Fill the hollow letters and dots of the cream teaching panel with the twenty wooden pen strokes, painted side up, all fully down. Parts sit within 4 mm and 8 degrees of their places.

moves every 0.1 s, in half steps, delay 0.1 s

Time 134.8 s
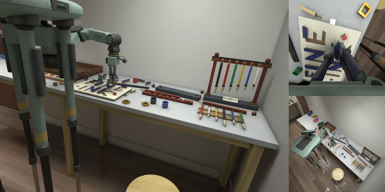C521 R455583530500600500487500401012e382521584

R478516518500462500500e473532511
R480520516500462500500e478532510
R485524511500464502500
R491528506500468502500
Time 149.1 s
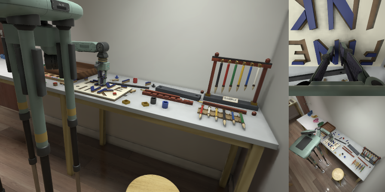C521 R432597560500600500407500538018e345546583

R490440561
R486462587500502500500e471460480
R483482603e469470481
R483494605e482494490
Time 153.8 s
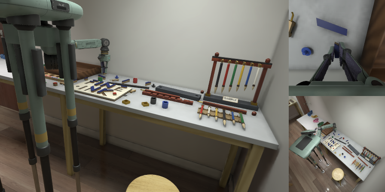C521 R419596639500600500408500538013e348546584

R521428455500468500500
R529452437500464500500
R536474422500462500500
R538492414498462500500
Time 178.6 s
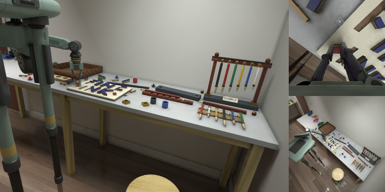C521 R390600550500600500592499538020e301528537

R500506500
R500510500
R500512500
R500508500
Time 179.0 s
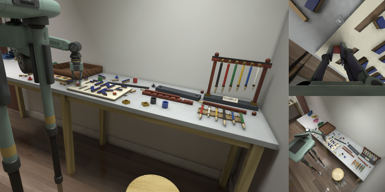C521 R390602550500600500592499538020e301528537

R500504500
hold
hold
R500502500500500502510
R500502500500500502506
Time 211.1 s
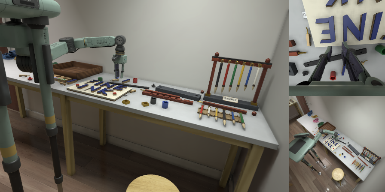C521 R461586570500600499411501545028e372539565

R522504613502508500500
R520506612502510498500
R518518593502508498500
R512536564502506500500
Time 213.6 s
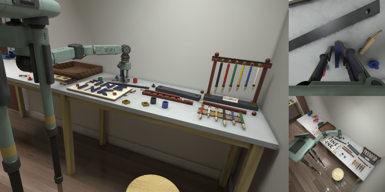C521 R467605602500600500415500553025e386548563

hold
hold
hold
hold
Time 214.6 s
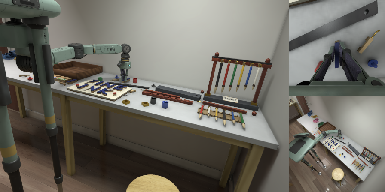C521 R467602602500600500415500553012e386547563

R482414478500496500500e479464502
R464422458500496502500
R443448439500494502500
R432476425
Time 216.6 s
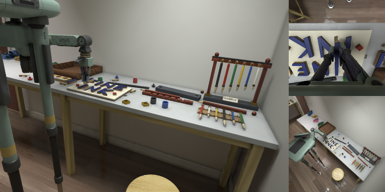C521 R409591537500600501408500539012e321537555

R500516498
R500510500
R500506500
hold
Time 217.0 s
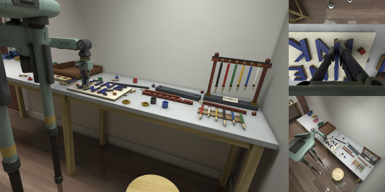C521 R409595536500600500407500538012e321539555

hold
hold
R500504500
R500510500
R502514500
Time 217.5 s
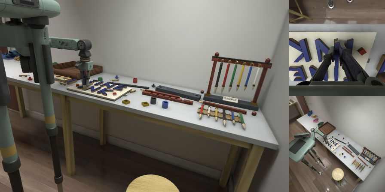C521 R409596536500600500407500538012e321539555

R502516498
R502514498
R502512498
R502510498
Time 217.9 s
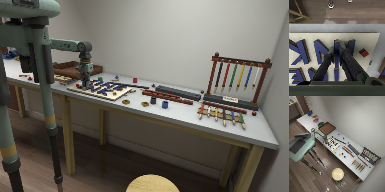C521 R409599536500600500407500538012e321540555

R502508500
R500506500
R500506500
R500510500
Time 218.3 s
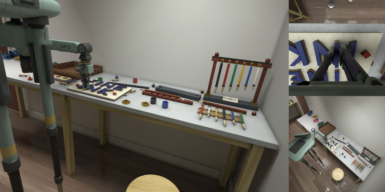C521 R410601536500600500408500538012e322541556

R500510500
R500508500
R500504500
hold
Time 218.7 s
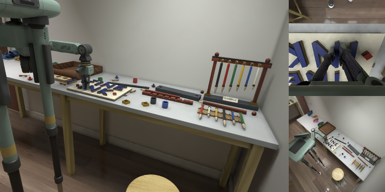C521 R410603536500600500407500538012e322542556

hold
R500502500500500500510
R500502500500500500506
hold
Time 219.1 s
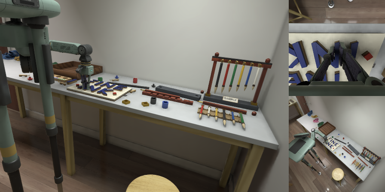C521 R410603536500600500407500538016e322542556

hold
R500494500
R500484500
R498464502
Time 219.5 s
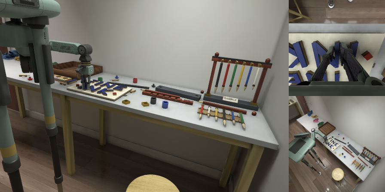C521 R410602536500600500408500538018e322542556

R493442505
R478432518500500500510
R456440538
R438458555500498500500
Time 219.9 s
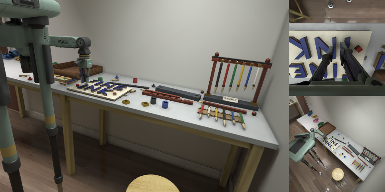C521 R407590539500600500408500538020e319537554

R426480563
R421494566
R421500566e433494439
R421500568500498502500e441480439
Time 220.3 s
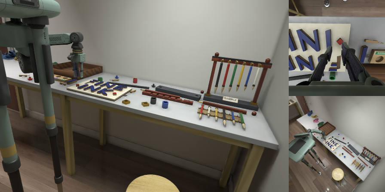C521 R391586552501600500407501537028e304540544

R419500567
R424504564
R426510561
R441520549
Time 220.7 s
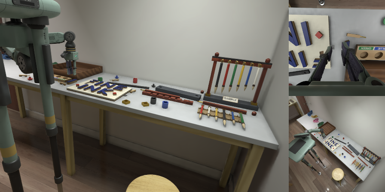C521 R375587565500600500407500536028e293540532

R465534530
R485538515
R497530505
R502518500
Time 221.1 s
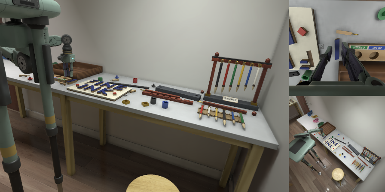C521 R368593571500600500407500536028e289545528

R502510498
R500506498
hold
hold
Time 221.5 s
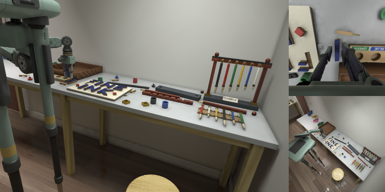C521 R368595571500600500407500536028e289546528

hold
R500510500
R500522500
R500532500
R500536500
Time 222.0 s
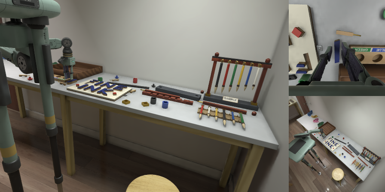C521 R368598571500600500407500536028e289547528

R500532500
R500524500500498500500
R500512500
hold
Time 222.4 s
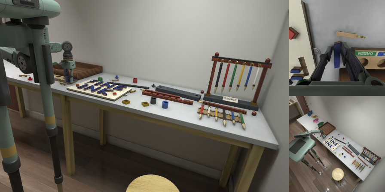C521 R368604571500600500407500536028e289550528

hold
R500498500500500500472
hold
hold
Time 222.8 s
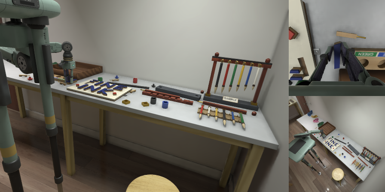C521 R368604571500600500407500536024e289551528

hold
hold
hold
hold
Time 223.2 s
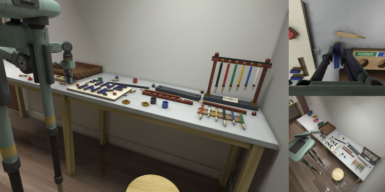C521 R368604571500600500407500536017e289550528

hold
R500488500
R500472500
R502446500
R508426500
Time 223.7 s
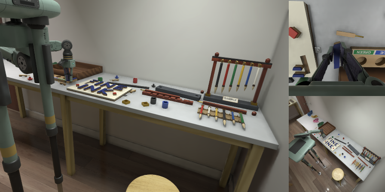C521 R368601571500600500407500536017e289549528

R530416502500502500500
R557424501e540434537
R585450503e558424548
R600480502e572448559
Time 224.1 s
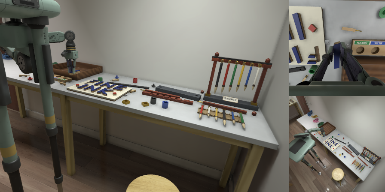C521 R376584571500600500407500536017e293538533

R604506503e575478564
R593526503500502498500e568498557
R565542503
R532550502
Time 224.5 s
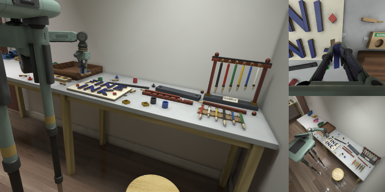C521 R396587572499600500407499537017e309531545

R512544500
R502530500
R500516500
R500510500
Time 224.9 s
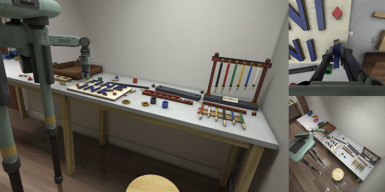C521 R399594572500600500407500537017e312535549

hold
R500502500
hold
hold
R498504500
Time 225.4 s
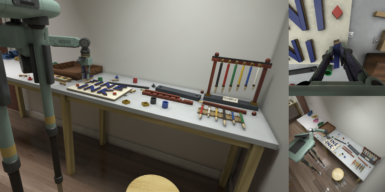C521 R399595572500600500407500537017e312536549

R498508500
R498514500
R500516500
R502514498
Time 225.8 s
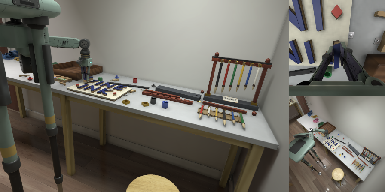C521 R399598572500600500407500537017e311537549

R504512499
R502510498
R502508500
R500506500
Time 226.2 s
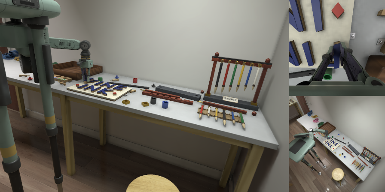C521 R399600572500600500407500537017e312538549

R500506500
R500508500
R500510500
R500510500
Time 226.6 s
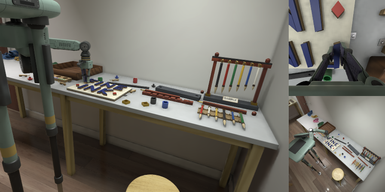C521 R399602572500600500407500537017e312539549

hold
R500502500
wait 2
R500502500500500500510
R500502500500500500506
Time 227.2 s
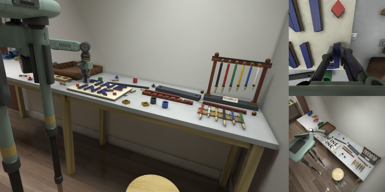C521 R399603572500600500407500537017e312539549

hold
hold
R500492500
R500480500
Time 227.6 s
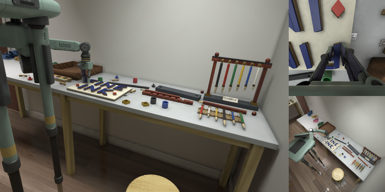C521 R399603572500600500407500537023e312539549

R500458500
R500434500
R500414500500500500537
R500402500
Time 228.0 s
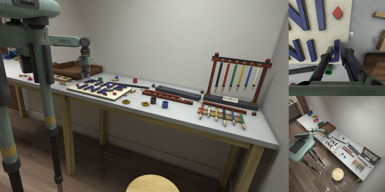C521 R399592572500600500407500537023e312535549

R500408500
R500424500
R500444500
R500462500
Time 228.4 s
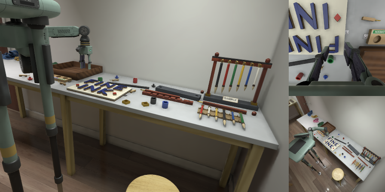C521 R399574572500600500407500537050e313527547

R500480500
hold
hold
hold
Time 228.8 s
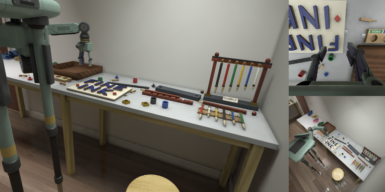C521 R399570572500600500407500537060e314524546

hold
hold
R502500502
hold
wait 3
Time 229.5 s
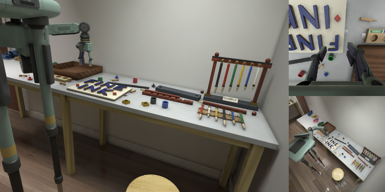C521 R399570572500600500407500537060e314524547

hold
hold
hold
hold
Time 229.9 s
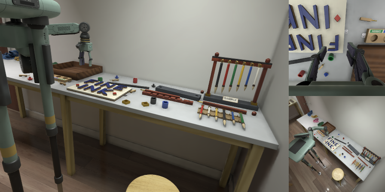C521 R399570572500600500407500537060e314524547

hold
hold
hold
hold
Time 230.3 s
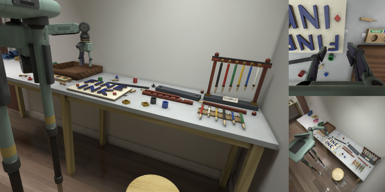C521 R399570572500600500407500537060e314524547

done
